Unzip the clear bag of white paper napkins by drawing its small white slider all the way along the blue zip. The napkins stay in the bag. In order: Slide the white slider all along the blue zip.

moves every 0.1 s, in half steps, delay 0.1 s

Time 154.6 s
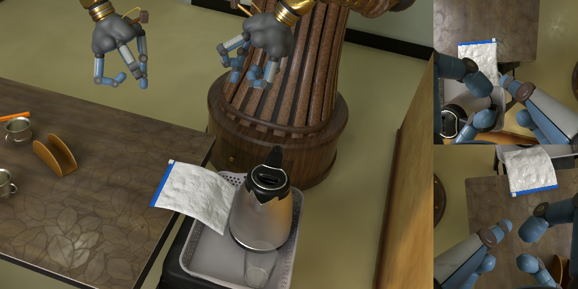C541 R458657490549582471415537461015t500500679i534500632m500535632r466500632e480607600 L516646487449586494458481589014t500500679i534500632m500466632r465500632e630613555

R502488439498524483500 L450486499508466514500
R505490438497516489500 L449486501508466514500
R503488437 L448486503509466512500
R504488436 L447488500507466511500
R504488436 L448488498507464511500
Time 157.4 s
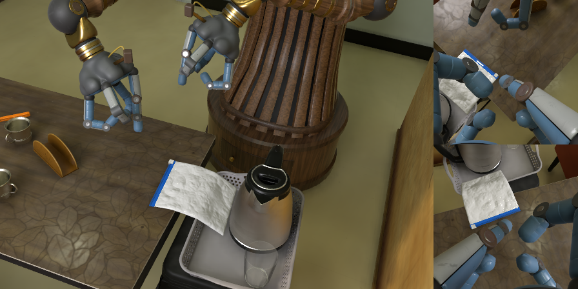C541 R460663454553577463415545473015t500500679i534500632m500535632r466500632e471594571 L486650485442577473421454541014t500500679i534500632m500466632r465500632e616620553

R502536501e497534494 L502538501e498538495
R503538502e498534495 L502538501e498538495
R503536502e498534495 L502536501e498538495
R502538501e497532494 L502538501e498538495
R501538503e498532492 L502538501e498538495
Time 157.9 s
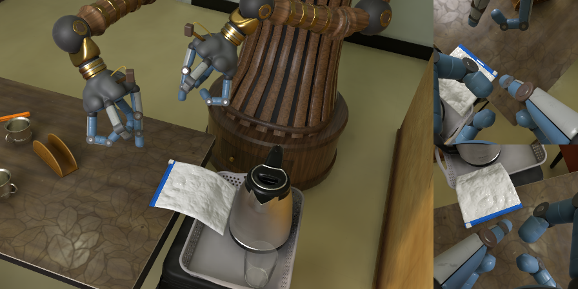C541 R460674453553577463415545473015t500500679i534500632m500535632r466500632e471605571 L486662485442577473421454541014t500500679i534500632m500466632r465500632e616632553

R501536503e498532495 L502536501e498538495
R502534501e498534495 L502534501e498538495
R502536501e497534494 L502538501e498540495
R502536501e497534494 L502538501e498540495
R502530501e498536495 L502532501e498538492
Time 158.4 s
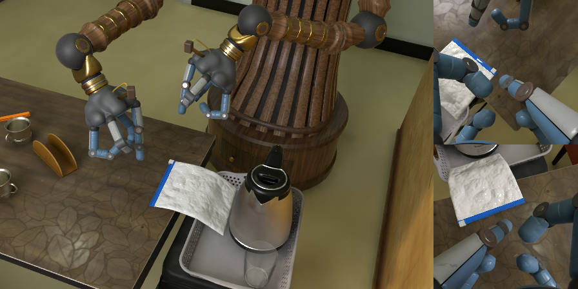C541 R460685454553577463415545473015t500500679i534500632m500535632r466500632e471616571 L486673485442577473421454541014t500500679i534500632m500466632r465500632e616643553

R502518501e498528495 L502520501e499528490
hold
hold
hold
hold
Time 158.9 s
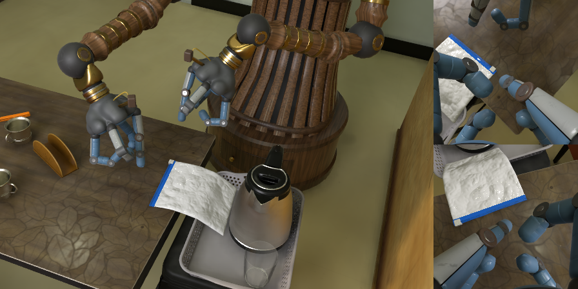C541 R460690453552577463415545473015t500500679i534500632m500535632r466500632e471623571 L486677485442576472421454541014t500500679i534500632m500466632r465500632e616649552

hold
R512504500 L495514493
R524510498 L489532482
R532518495501502498500 L485548478
R536522493 L485560478
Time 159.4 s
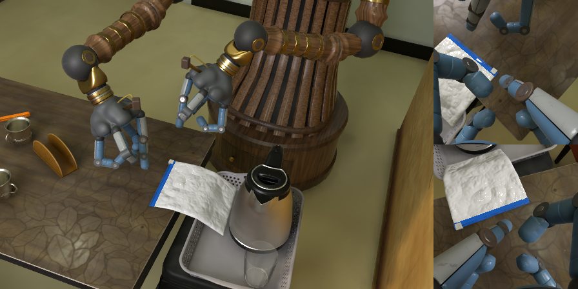C541 R463692453553577463415545473015t500500679i534500632m500535632r466500632e472623571 L484682482442577473421454541014t500500679i534500632m500466632r465500632e615648551

R534528492 L489568480
R531530494 L493568484e494494487
R520528497 L498556492
R511524501 L502544497
R503518502 L501530503
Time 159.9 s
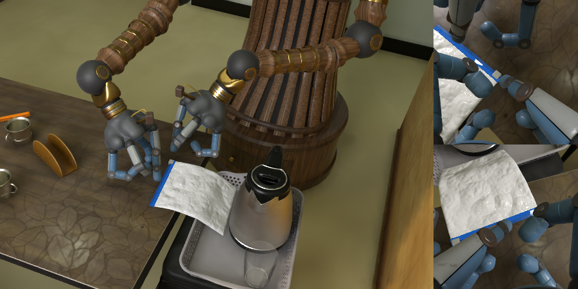C541 R470700451553576463415546474015t500500679i534500632m500535632r466500632e476624570 L481700478442577473421454541014t500500679i534500632m500466632r465500632e613647548

R502516501 L501520503
R502512501 L502514501
R502510501 L502510501
R501508503 L502508501
R501506503t500501499 L500506500
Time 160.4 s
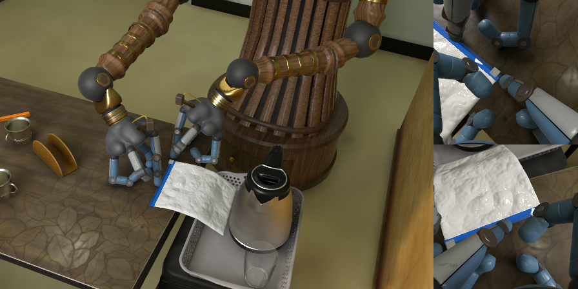C541 R470704451553576463415546473015t500500679i534500632m500535632r466500632e476623569 L481705478442576473421454541014t500500679i534500632m500466632r465500632e613647549

R502506504 Lt500501500
Rt500500499
L502506501
Rt500501499
hold
R502508504t500502499 L498500499
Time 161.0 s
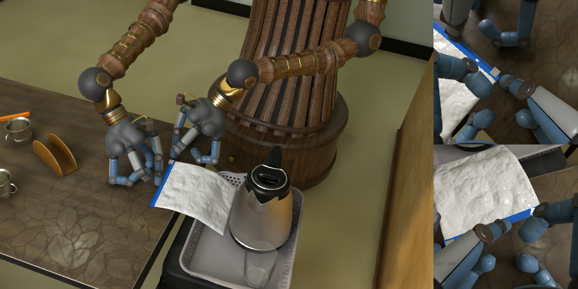C541 R470704451553576463415546473017t500498679i534500632m500535632r466500632e476622568 L481705478441576472421454541015t500500679i534500632m500466632r465500632e613647549

L498496495
Rt500503499 L499496490
L498496487
L495496481
Rt500504498 L494496474
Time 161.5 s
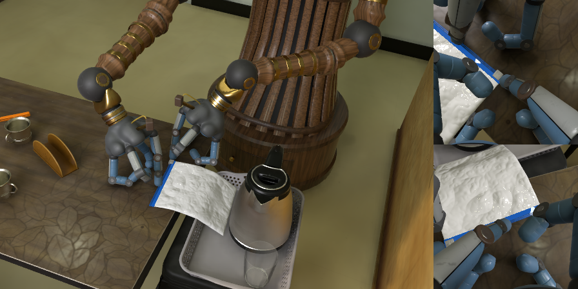C541 R470704451553576463415546473017t500499680i534500632m500535632r466500632e476622568 L480704476442576473421454541015t500500679i534500632m500466632r465500632e612646547

L493496464498500499500
L491498458e485476457
L491498456t500499500e486474455
L492498457
Rt500503498 L495498465
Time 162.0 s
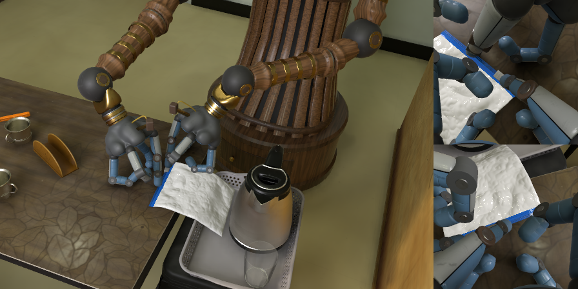C541 R470704451553576463415546473015t500500679i534500632m500535632r466500632e476622568 L478704467442577473421455541015t500501679i534500632m500466632r465500632e609642539

L496498475m500499501
L499498486
hold
hold
L501498498
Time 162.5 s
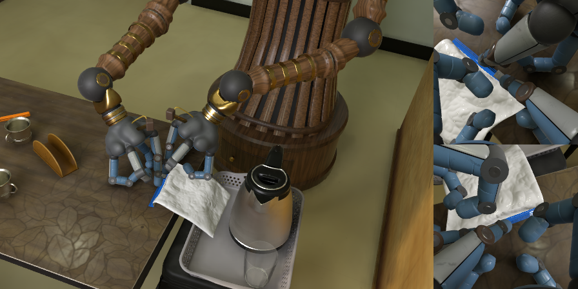C541 R470704451553576463415546473015t500500679i534500632m500535632r466500632e476623568 L477704462442577472421455541014t500500679i534500632m500466632r465500632e607639535

hold
R502506504 L504496505
R503498502 L508492514
R502488504 L515492529
R500478509 L520490541
R499474522t500499501 L521494544
R503480539t500498501 L515498531
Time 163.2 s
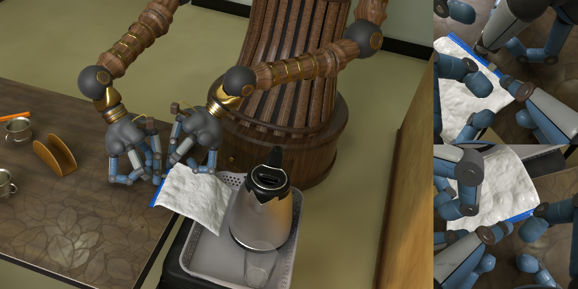C541 R470702451553577463415546474013t500503677i534500632m500535632r466500632e476624570 L480703467442577472421455541015t500500679i534500632m500465632r465500632e610643541

R513492551t500498501 L509504517
R521502553 L504506505
R523510541 L501508503e500494491
R517518523 L501508503
R510518510 L502506501
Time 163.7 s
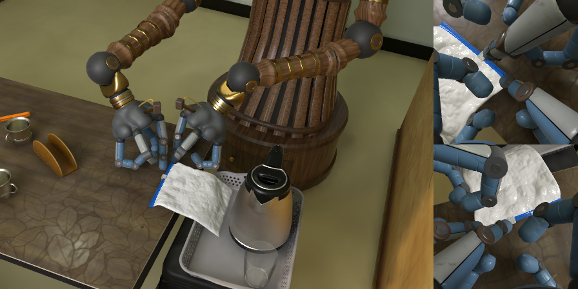C541 R473701463552577463415545474015t500500678i534500632m500535632r466500632e481636583 L482704472442577472421455541015t500500679i534500632m500465632r465500632e612645545

R505514503 L502508501
R501508498500502500500 L502510501
R498504495500506500500
R499502490500512500500
R498500483500520500500
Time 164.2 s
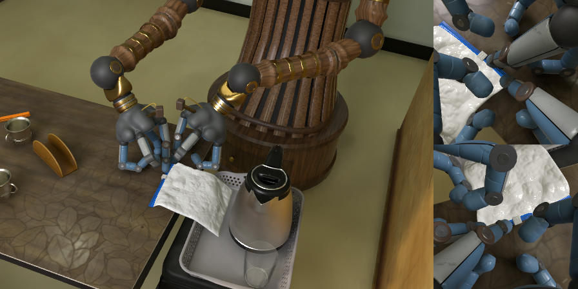C541 R474704463552576462415546475015t500500678i534500632m500535632r466500632e482637584 L482704472442576472421454541015t500500679i534500632m500465632r465500632e613645545

R497500477500518500500
R491500467
R489500459 Lt500499499
R491500458
R492500461499504502500
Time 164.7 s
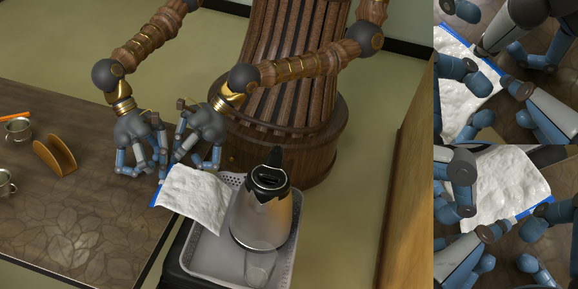C541 R472704456548576457413546484016t500499679i534500632m500535632r466500632e481634580 L482704472441576472421454541016t500501679i534500632m500465632r465500632e613645545

R490500460499508502500 Lt500499499
R490500460499508502500
R490500460499508502500
R493500464499508502500t500502499 Lt500498499
R494500469499508502500 Lt500497498
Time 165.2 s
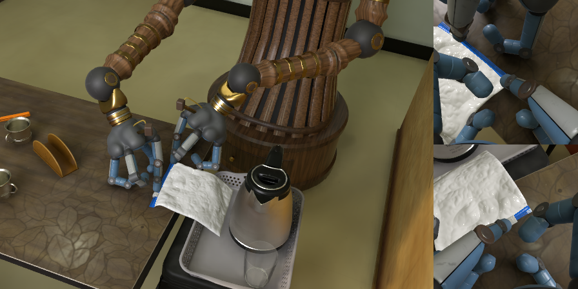C541 R470704445546576455412546489016t500499679i534500632m500535632r466500632e479625569 L482704472441576472421454541016t500501679i534500632m500465632r465500632e613645545

R495500476499506502500
R495500484499504502500t500502499
R498500492
R499500497t500503499 Lt500496498
hold
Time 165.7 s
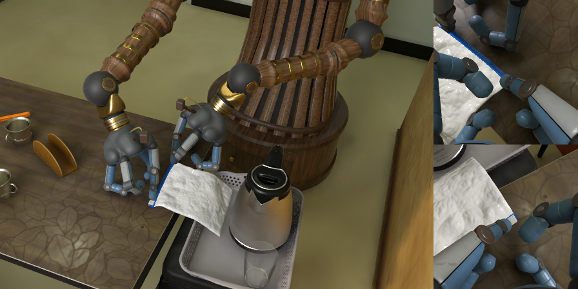C541 R468704439544576453412546492016t500499679i534500632m500535632r466500632e478619564 L482704471441576472421454541016t500501678i534500632m500465632r465500632e612645545

hold
R502494504t500501499 L501498503t500496498
R504486509t500502499 L503486502
R501470514t500501499 L506468506t500497499
R495452518t500499500 L510452510t500502501
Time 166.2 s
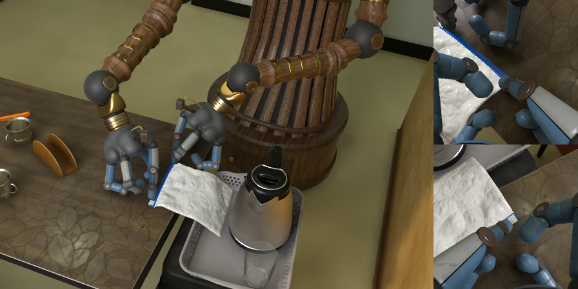C541 R468703440544577453411546492014t500501679i534500632m500535632r466500632e478621566 L482703472442577472421455541012t500497677i534500632m500465632r465500632e613645545

R485440526 L520442521t500503502
R478434536 L531436527e521510519
R473436544e484520532 L538436531
R467440546 L544440532
R463444548 L547444536
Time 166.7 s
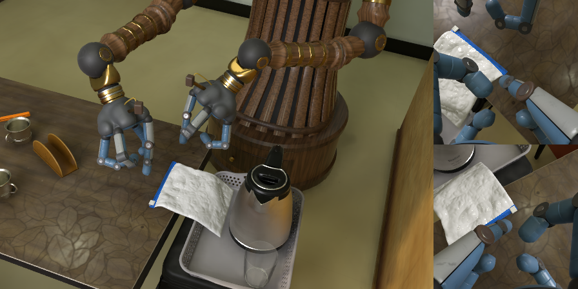C541 R463688448543577452411545493015t500500679i534500632m500535632r466500632e478630576 L488688477442576472421455541015t500500679i534500632m500465632r465500632e618649551

R464448551 L549448535
R468460544 L542460531
R477470533 L533472523
R486484517 L519486511
hold
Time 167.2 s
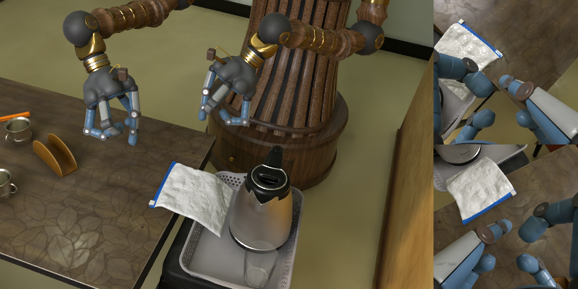C541 R454676459543576452411545493015t500500679i534500632m500535632r466500632e475634583 L500675486442576472421455541015t500500679i534500632m500465632r465500632e621653564

R502498501
hold
L501498503
R502498501
hold
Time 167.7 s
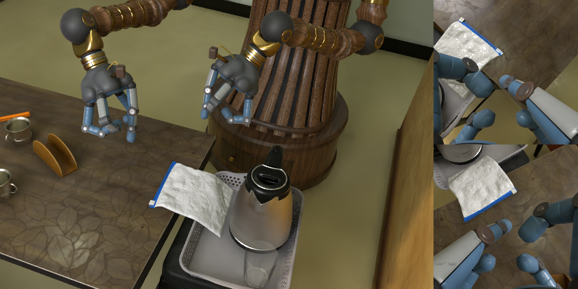C541 R454675460544576453411546492015t500500679i534500632m500535632r466500632e475634583 L500675486442577472421455541015t500500679i534500632m500465632r465500632e621654565

hold
hold
hold
hold
hold
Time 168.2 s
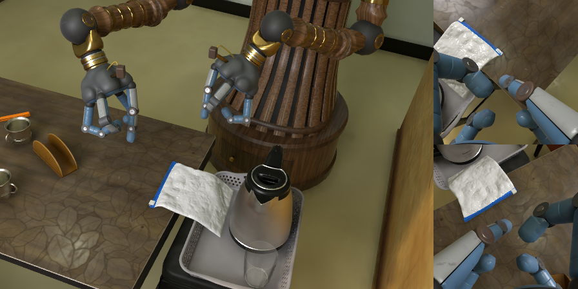C541 R454675460544576453411546492015t500500679i534500632m500535632r466500632e475634583 L500675486442577472421455541015t500500679i534500632m500465632r465500632e621654565

done
